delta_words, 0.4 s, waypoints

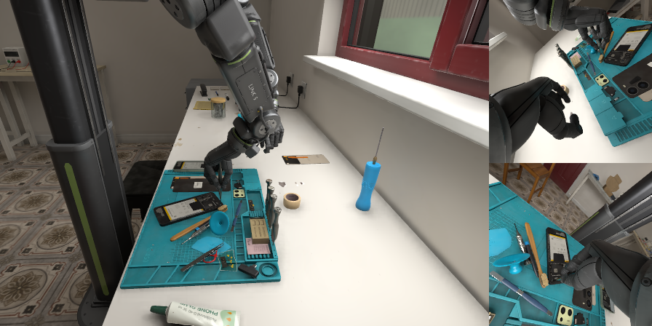R -55 356 582, 3 100 4, -99 2 14, 1, tips 13 30 105, 19 40 105, 5 47 105, -8 35 52, -18 33 47. L 65 335 743, -6 100 0, -19 -1 98, 14, tips 14 -21 91, 14 -59 92, 5 -37 63, -8 -33 55, -18 -33 50. Base. Camera 1180, 1 45 89, 100 -2 0

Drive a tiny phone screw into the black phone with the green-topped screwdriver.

R left 3 down 1 away 1 cw 26 close 1t499503499i500500500m500497499r500500500l500500500 L right 0 tipaway 0 close 1t500500500i499501500m500500500r500500500l500501500 B500500500
